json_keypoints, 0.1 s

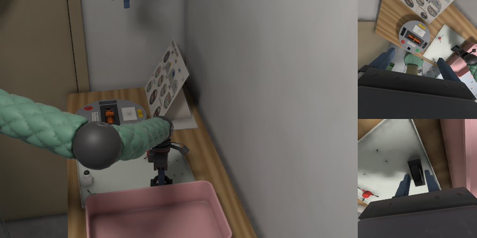R 711 -388 836, 0 0 -100, -51 -86 0, 38. L 796 85 1347, 0 0 -100, 0 -100 0, 110. Camera 51 -1668 1921, 43 75 -50, 87 -50 0
{"right": {"points": [711.5, -389.0, 955.9, 726.0, -363.4, 836.0, 696.5, -413.4, 835.8]}, "left": {"points": [796.0, 84.2, 1467.5, 795.8, 19.5, 1347.3, 795.8, 149.5, 1347.7]}}

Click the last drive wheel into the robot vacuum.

{"right": {"points": [711.7, -388.8, 956.2, 716.6, -379.5, 836.2, 706.3, -396.7, 836.2]}, "left": {"points": [795.7, 84.1, 1467.6, 795.6, 19.5, 1347.4, 795.6, 149.5, 1347.8]}}
